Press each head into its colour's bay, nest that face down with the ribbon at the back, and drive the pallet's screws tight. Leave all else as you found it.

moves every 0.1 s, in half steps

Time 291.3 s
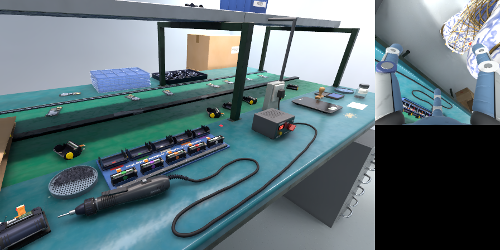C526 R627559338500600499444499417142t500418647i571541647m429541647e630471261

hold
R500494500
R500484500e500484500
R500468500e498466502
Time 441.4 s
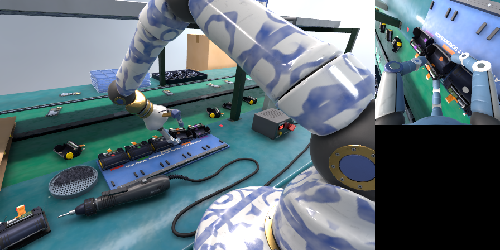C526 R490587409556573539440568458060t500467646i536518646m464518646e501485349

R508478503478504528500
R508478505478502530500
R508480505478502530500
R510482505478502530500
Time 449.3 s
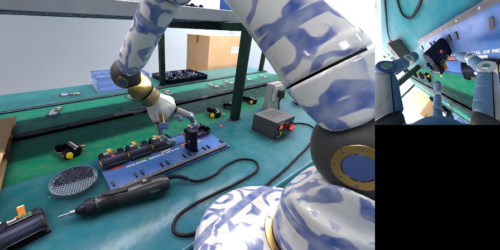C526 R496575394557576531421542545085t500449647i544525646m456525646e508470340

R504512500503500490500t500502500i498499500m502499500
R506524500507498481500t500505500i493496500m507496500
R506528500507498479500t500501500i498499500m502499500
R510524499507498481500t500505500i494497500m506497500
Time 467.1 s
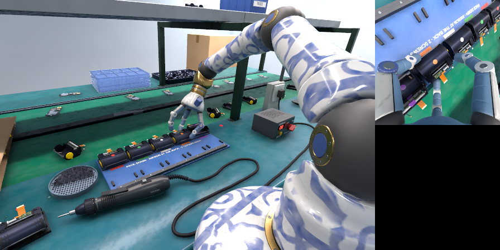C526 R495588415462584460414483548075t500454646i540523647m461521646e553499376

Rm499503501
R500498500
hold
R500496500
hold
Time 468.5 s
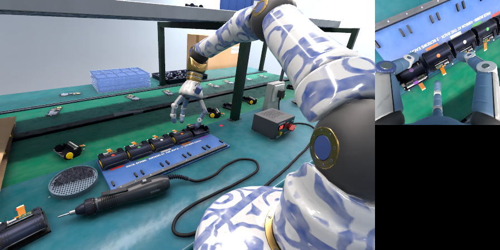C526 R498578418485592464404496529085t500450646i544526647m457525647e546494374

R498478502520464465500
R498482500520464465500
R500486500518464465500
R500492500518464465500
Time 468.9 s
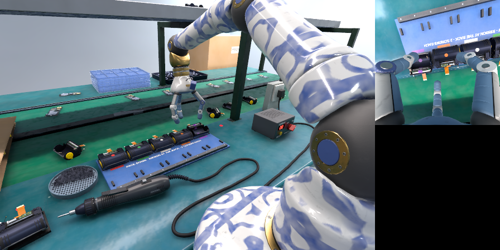C526 R499575419516596477402518505085t500450646i544526647m457525647e534489370

R500496500520464467500
R500498498520464467500
R500502498520464465500
R500508498520464465500
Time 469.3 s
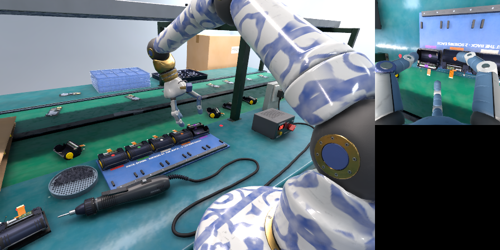C526 R500575419542591498410541484085t500450646i544526647m457525647e524486365

R500512498520464465500
R502516498520464467500
R502522500518464467500e461504481
R502524498518466467500e461510483
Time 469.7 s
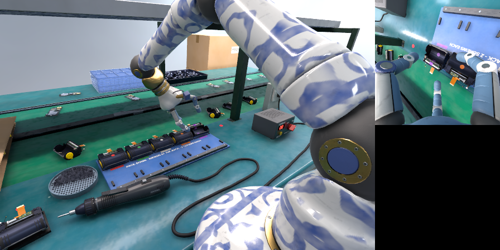C526 R501579420560577523430564470085t500450646i544526647m457525647e515485360

R502526498516470471500
R502520498514476477500
R502514498511482483500
R500510498507488489500
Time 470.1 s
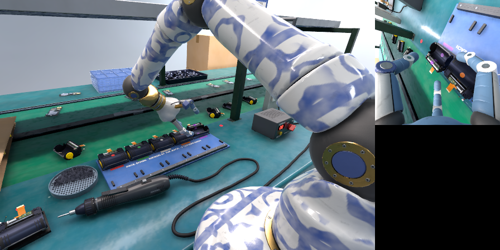C526 R501582420565564540446577466085t500450646i544526647m457525647e508487357

hold
hold
hold
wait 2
R514510505
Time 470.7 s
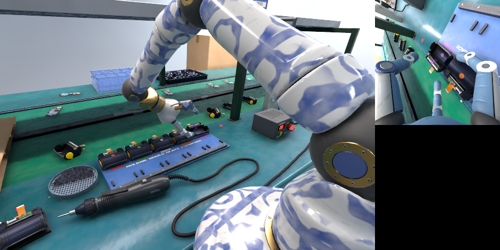C526 R501583420565563542447578466085t500450646i544526647m457525647e507488356

R527522510500500498500
R529524512
R523518510
R516510505
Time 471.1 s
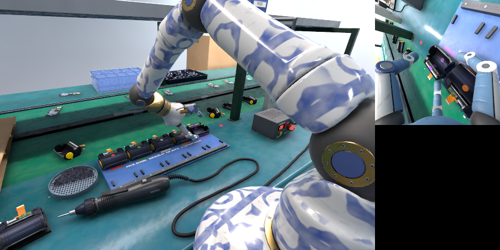C526 R507587422566562542448578466085t500450646i544526647m457525647e508489358

R512506499
R508502495
R508502493
R506500494
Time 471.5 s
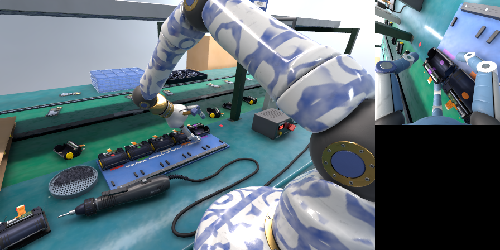C526 R509588421566563542447578466085t500450646i544526647m456525647e509489358

R504500494
hold
hold
R500498500
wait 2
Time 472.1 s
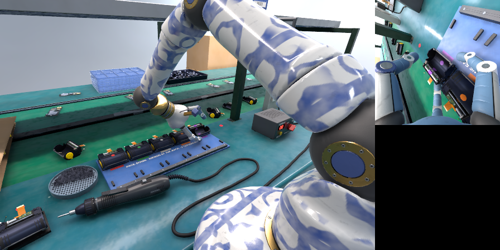C526 R509588421566563542447578466085t500450646i544526647m456525647e509488358

hold
hold
hold
hold
hold
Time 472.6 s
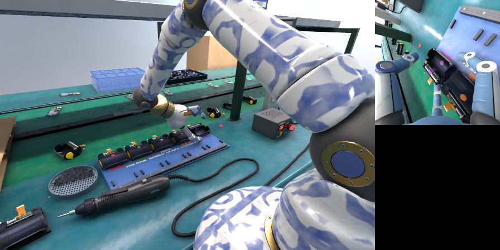C526 R509588421566563542447578466085t500450646i544526647m456525647e509488358

R494500500500494500500t500502500i498499500m502499500
R488502501500490500500t500503500i497498499m504498499
R488502501500490500500t500507500i492495499m508496499
R494502500500492500500t500501500i499499500m501499500
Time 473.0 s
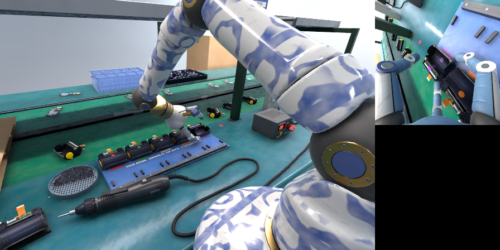C526 R507588421564563545449578463078t500453646i541524646m460523646e508488357

R498500502m499501500
hold
Rm498501500
hold
Rt500503500i498498500m502498500
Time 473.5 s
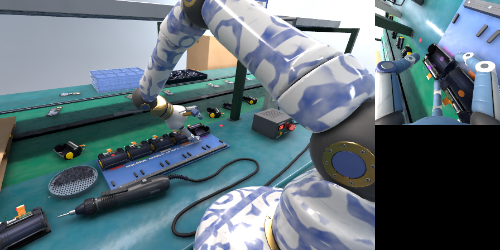C526 R507588421563563546450578462079t500452646i541524647m459524646e508488357

R500500500500500502500t500508500i493496500m508496500
Rt500501500i498499500m502499500
R502500502t500505499i493496499m507496499
Rt500503500i499500500m500499500
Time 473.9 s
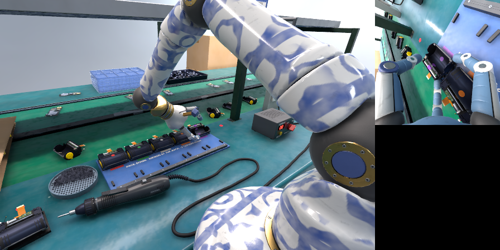C526 R507589421562563546449578462069t500457646i537521646m463521646e508487357

Rt500505500i499500500m500500501
Rt500504500i501501500m500501500
Rt500501500i497498499m504498499
Rt500503499i492495498m509495498
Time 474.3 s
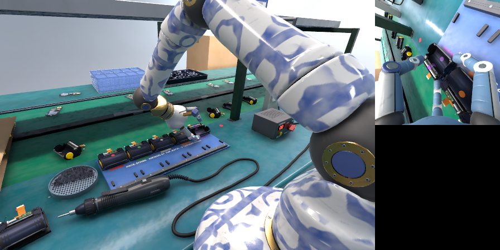C526 R507589421562563546449578462066t500461646i537521646m463521646e508487357

Ri492495499
Rt500504499i491496499m509496499
Ri492497499
hold
R500498500500500502500m508498499
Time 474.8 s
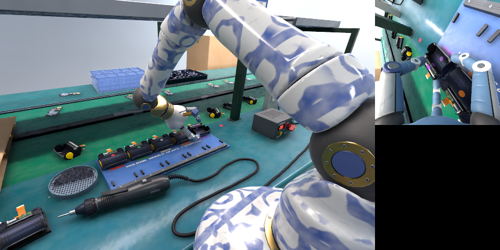C526 R507589421562563546449578462061t500465645i536518646m464518646e508487357

R504492502493502511500
R506486504485504519500
R508480505480504525500
R508480503478504528500
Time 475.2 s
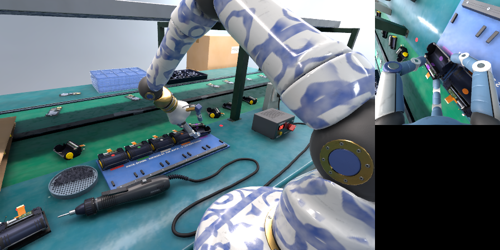C526 R508586422555574539440568457061t500466645i536518646m464518646e515482358

R510480505478504530500
R508480505478504532500
R508482505478502532500
R508482505478500530500
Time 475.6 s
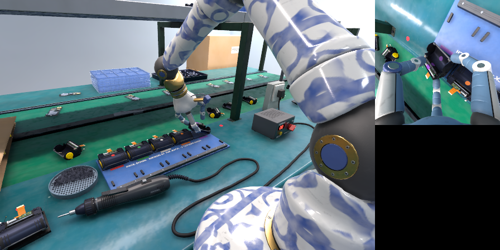C526 R509583422538589525426545450061t500466645i536517646m464518646e529477359

R508484505478500530500
R508486505478500532500
R510486505478500532500e571506517
R510486503476500530500
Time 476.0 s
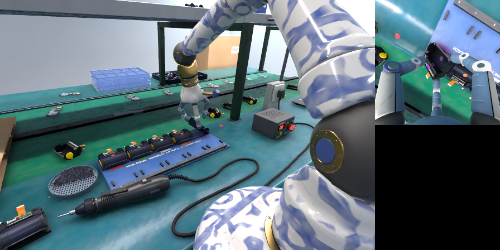C526 R509580423520597512420523445061t500466645i536517646m464518646e542476362

R512488503476500530500
R512490501478500530500
R516492497476502530500
R518492495476502530500
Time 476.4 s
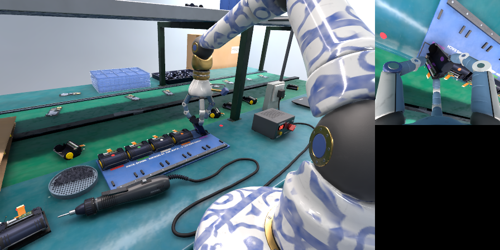C526 R511577423496600493418493444061t500466645i536517646m464518646e554480365

R522494492476500530500
R523496490476500530500
R525500488474500528500
R525504486474502528500
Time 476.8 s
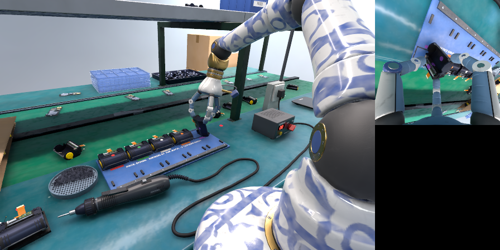C526 R515576420476594476422467447060t500466645i536517646m464518646e566487368

R525506484474502528500
R529506482476502530500
R529508482476502530500
R529512482476502528500
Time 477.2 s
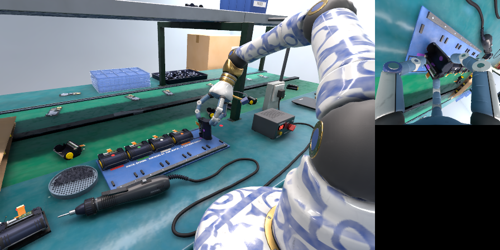C526 R520576417459583463429445455060t500466645i536517646m464518646e576496370

R523512484478502524500
R521508487481500519500
R515506489487500515500
R510504493493500509500
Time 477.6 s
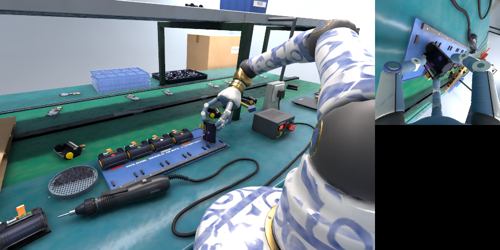C526 R524578414445568451440428466060t500466645i536517646m464518646e581505372

R504502498496500504500
hold
hold
R500500498
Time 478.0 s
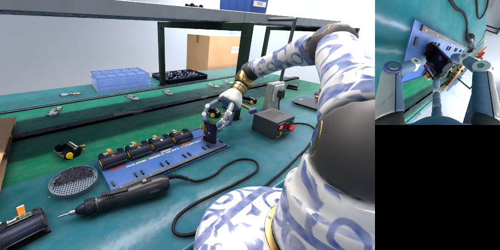C526 R525578413444566450441426467060t500466645i536517646m464518646e582506372

hold
hold
hold
R500504502500502506500
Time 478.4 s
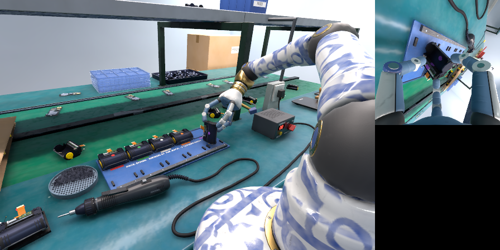C526 R525578413444566450441426467060t500466645i536517646m464518646e582506372

R502508502499504510500
R502510500499506510500
R500506500500504506500
hold
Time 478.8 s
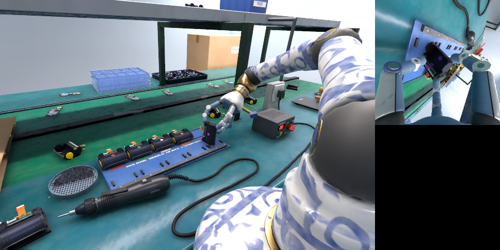C526 R525580413439563452445422469060t500466645i536517646m464518646e585509371

hold
R500500500
hold
hold
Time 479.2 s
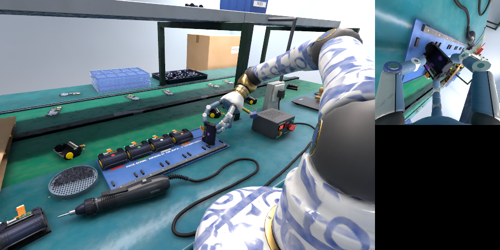C526 R525580413439563452445422469060t500466645i536517646m464518646e585509371

R500500500
Rt500497501i496501500m505500500
Rt500491501i501504500m499504500
Rt500487501i505506500m495506500
Ri506506500m495506500
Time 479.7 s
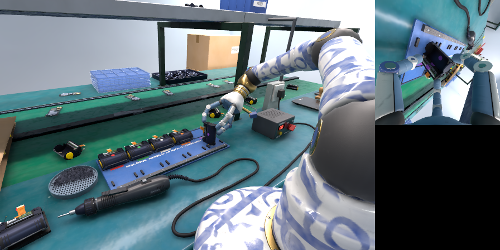C526 R525580413439563452445422469073t500456646i538521646m461522647e585509371

hold
hold
Ri501501500
hold
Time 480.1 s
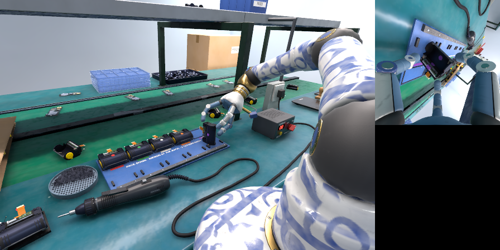C526 R525580413439563452445422469080t500452646i542524646m459524647e585509371

hold
hold
hold
R511490507t500497500i502501500m497501500
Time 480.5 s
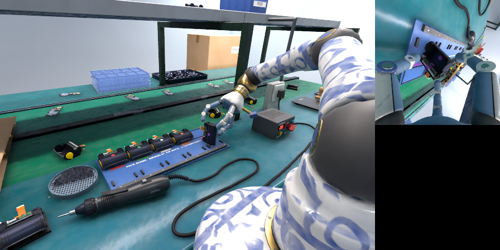C526 R525580413439563452445422469080t500452646i542524646m458524647e585509371

R517478515502502498500
R513464511507510487500
R502456502516520475500
R491454493522526464500
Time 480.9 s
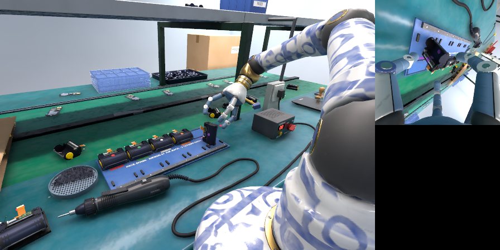C526 R527573415443573463433432469085t500450646i543525646m456525647e585500368

R487460489523528462500e488384445
R483466487523528462500
R483470487523528462500
R483474487523528462500
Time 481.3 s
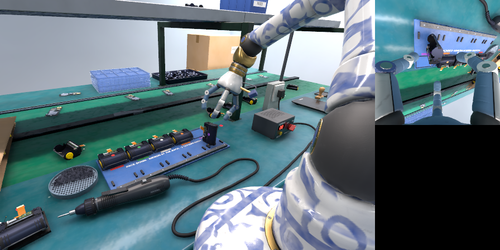C526 R524567413461591487412459476085t500450646i543525646m456525647e580476356

R481482489523528462500
R481488489523528462500
R479492487523528462500
R481494487523528460500
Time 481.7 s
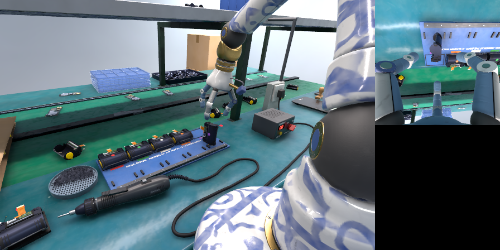C526 R521565411487599509401488491085t500450646i543525646m456525647e563461346

R479498487521528460500
R479504489523528462500
R479510489523528462500
R479516487523528460500
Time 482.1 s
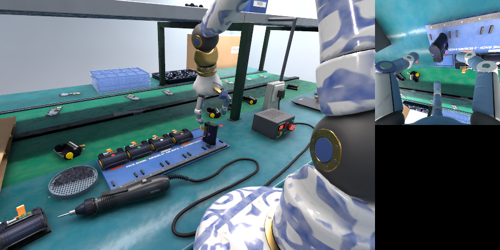C526 R518567409517595525402515511085t500450646i543525646m456525647e545456340

R479524489523530460500
R479530489523530460500
R481532491523528462500
R481530491522524464500
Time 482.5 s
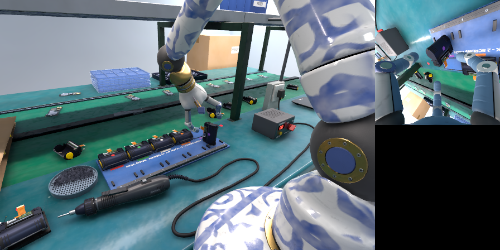C526 R515572408547582533413536535085t500450646i544525646m456525647e527462343

R485526493518520471500
R492518495513514481500
R496512496507508487500
R498506498504504494500
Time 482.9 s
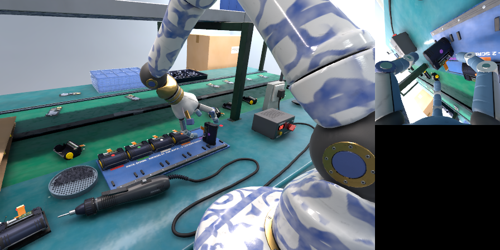C526 R514576407560572534422544545085t500450646i544525646m456525647e516470346

hold
hold
hold
hold
R514516499500498498500t500502500i498499500m502499500
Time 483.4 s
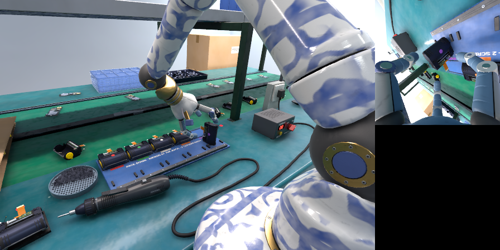C526 R514576407561572534423544546085t500450646i544525646m456525647e515470346

R526532500500496494500t500506500i493496500m507497500
R524532504t500501500i498499500m502500500
R517520507t500505500i494496500m506497500
R510510503t500499500i502501500m499501500
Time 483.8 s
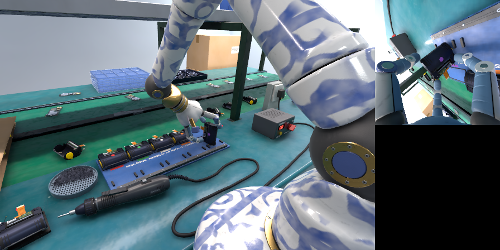C526 R519582407562570535423546544075t500454646i539522646m461523647e514473349

hold
hold
hold
R500500502502498502500t500503500i497499500m502498500
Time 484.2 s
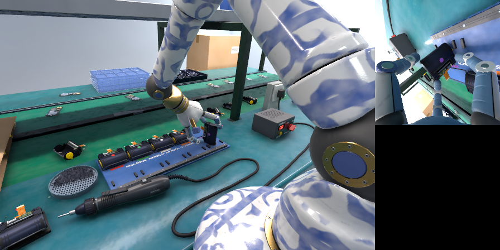C526 R519582407562570536423546544079t500452646i541524646m459524647e514473349

R500502504t500508500i492496500m508495500
R500500502502500502500t500502500i498499500m502498500
R500500500t500505500i493496499m507496499
Rt500499500i497498500m500500499
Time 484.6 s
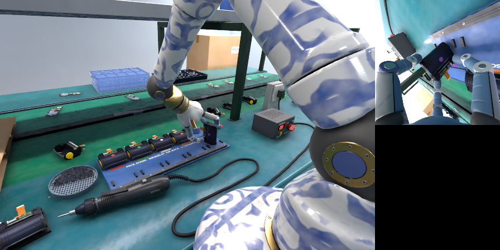C526 R519582408561570537422544544068t500457646i535521646m464521647e514473349

Ri496497500m499500500
Rt500502500i499499500m503498500
Rt500507499i495497499m508495499
hold
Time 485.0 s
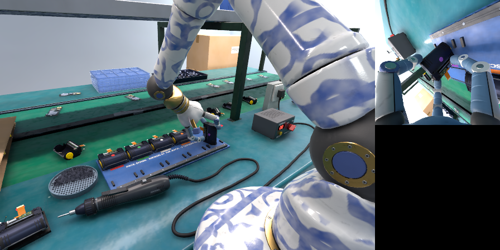C526 R519582408561570537422544544064t500458646i531518646m465521646e514473349

Rt500507499i495497499m508494498
hold
Ri498499500
R500498500m507493499
R498488504496500504500
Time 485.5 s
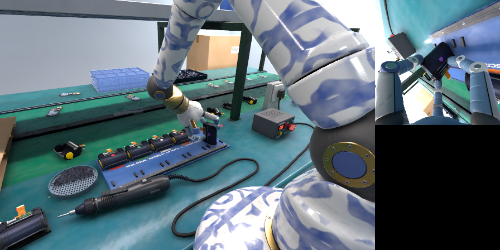C526 R519582408561570537422544544060t500459646i528516645m466522646e514473348

R499480510493502511500
R497480520489506519500m506492498
R496484526486508525500m505492498e549488517
R496488528482508529500
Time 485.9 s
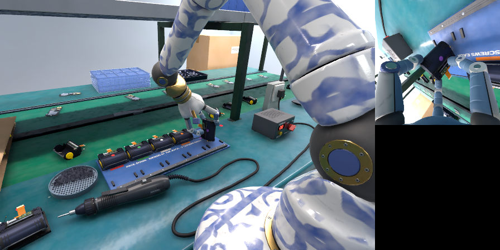C526 R517579411553580529419538544059t500459646i527516645m467522646e521470350

R496490530482508529500m505491498
R494492530484508529500
R496494530482506531500
R498496528482506531500m505491499
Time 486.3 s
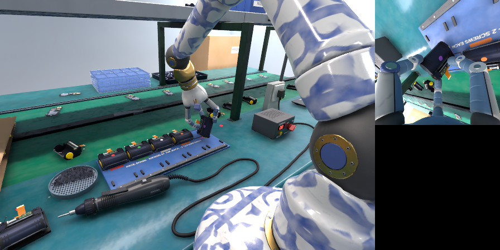C526 R516577417536592515414526545059t500459646i527516645m467521646e532470355

R498498528482504531500
R498500528484504531500
R500502526484502531500
R500506526482502531500m506492498
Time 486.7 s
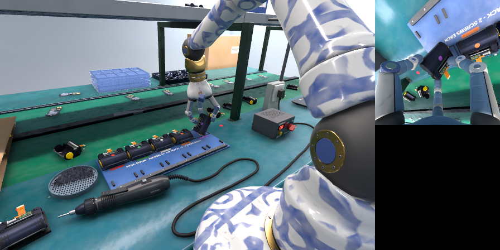C526 R514577423515599502412512545059t500459646i527516645m466521647e542474361

R502510524482500531500
R504512522482500531500
R503512518482500531500
R503516512482502531500
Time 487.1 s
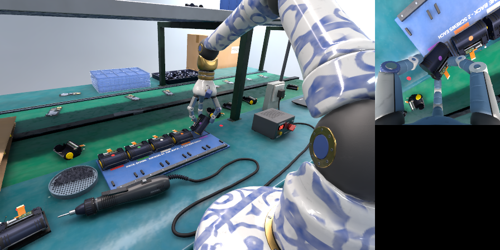C526 R514579427492599489411498545059t500459646i527516645m466521647e551483368

R505518508480502529500
R506518506480500529500
R506518506480500529500
R504516504484500525500
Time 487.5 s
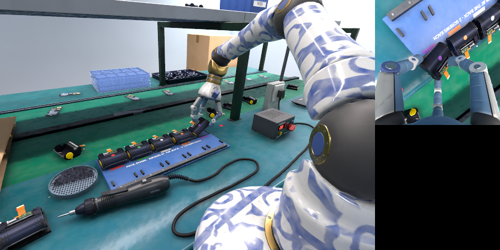C526 R514583428472593475413486546059t500459646i527516645m466521647e559494373

R502514502485500519500
R502510500489500515500
R502508500493500511500
Rm505492498
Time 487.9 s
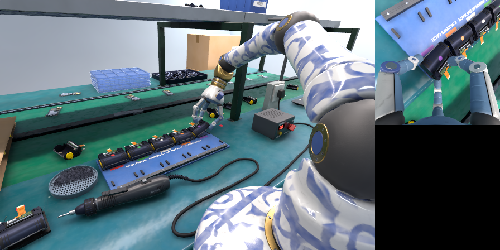C526 R514585428461586468415480548059t500459646i527516645m466521647e562502376

hold
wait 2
Rm506492498
hold
hold
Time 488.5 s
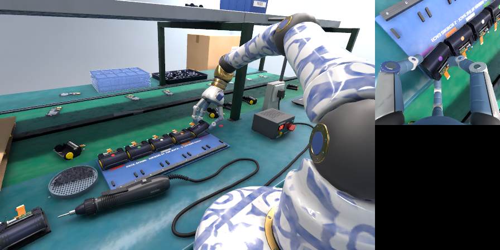C526 R514585428461586467415480548060t500459646i527516645m465521647e562502376

R500506502497498508500
R502512504493498519500
R502516504489498521500
R502514504491498519500
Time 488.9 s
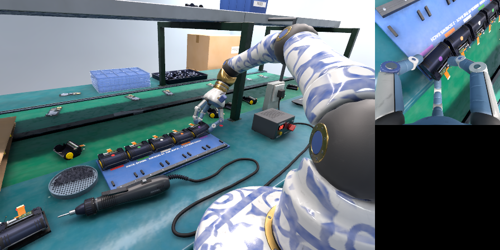C526 R514586429453580463416473548060t500459646i527516645m465521647e564509378

R500512502495498514500
R500508500497500508500
R500504500498500504500
hold
